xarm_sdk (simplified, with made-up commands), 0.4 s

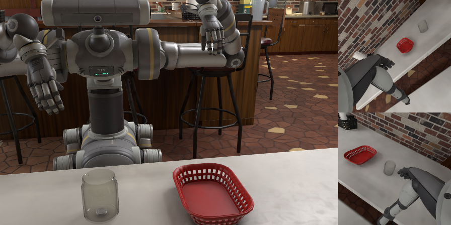R 706 -91 955, -16 36 -92, 99 9 -14, 81, tips 13 -24 95, 18 103 96, 3 103 97, -11 103 94, -24 99 77. L 479 356 1037, 0 0 -100, -100 0 0, 81, tips 13 10 103, 18 -89 104, 3 -89 105, -11 -90 102, -24 -88 86. Camera 1521 44 1191, -93 16 -33, 17 99 0
right.set_servo_cartesian([706.4, -90.6, 954.8, -171.4, -21.6, 92.2])
right.set_gripper_position(850)
right.move_thumb(12.7, -24.4, 94.6)
right.move_index(17.6, 102.7, 96.0)
right.move_middle(3.2, 103.2, 97.4)
right.move_ring(-10.6, 103.2, 94.3)
right.move_little(-23.8, 98.8, 77.1)
left.set_servo_cartesian([479.3, 356.2, 1036.5, -180.0, 0.0, -90.0])
left.set_gripper_position(850)
left.move_thumb(12.6, 10.3, 103.3)
left.move_index(17.7, -89.0, 104.3)
left.move_middle(3.4, -89.5, 105.3)
left.move_ring(-10.6, -90.1, 102.1)
left.move_little(-23.6, -87.9, 85.7)

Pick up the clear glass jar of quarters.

right.set_servo_cartesian([801.8, -99.3, 928.5, -172.5, -34.9, 93.8])
right.move_thumb(12.7, -23.6, 95.7)
right.move_index(17.5, 102.7, 96.2)
right.move_middle(3.2, 102.8, 97.9)
right.move_ring(-10.6, 103.1, 94.4)
right.move_little(-24.1, 99.8, 76.0)
left.set_servo_cartesian([479.8, 356.3, 1036.2, -180.0, 0.0, -90.0])
